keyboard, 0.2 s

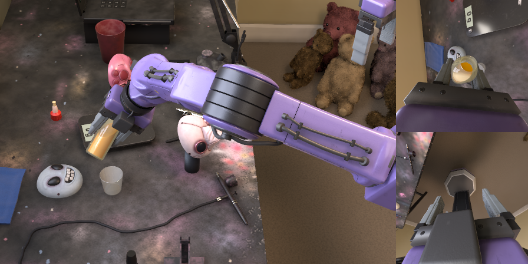R 373 704 1049, 0 100 0, 69 0 72, 94. L -166 890 978, -53 83 17, 84 54 -6, 44. Camera 1027, 2 67 74, 100 -3 0

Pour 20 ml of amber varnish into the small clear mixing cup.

L> a19 f19 s28 k5 e3 j4 x10
